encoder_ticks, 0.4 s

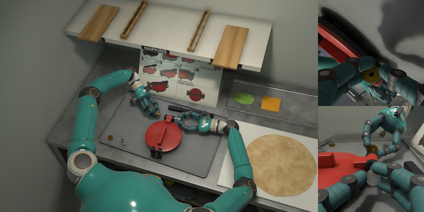R joints 69 29 -38 64 133 -65 5, 545 71 47, -16 98 -9, 99 16 0, 7, tips 0 -13 145, 12 9 146, -12 14 147. L joints 103 57 -113 50 -1 93 9, 531 199 43, -39 -80 -46, 82 -7 -57, 11, tips 0 18 146, 12 -3 145, -12 -17 147. Torso joints 436. Base. Camera -311 -379 1374, 52 34 -78, 47 -88 -7
2833,2377,1612,2777,3563,1311,2106,7,0,-13,145,12,9,146,-12,14,147,3222,2691,763,2622,2038,3111,2149,11,0,18,146,12,-3,145,-12,-17,147,436,0,0,2048

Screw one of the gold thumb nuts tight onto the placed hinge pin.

2838,2386,1592,2777,3584,1318,2096,0,0,-2,141,12,5,144,-12,1,142,3221,2691,763,2621,2038,3111,2149,0,0,14,144,12,-3,145,-12,-11,145,436,0,0,2048
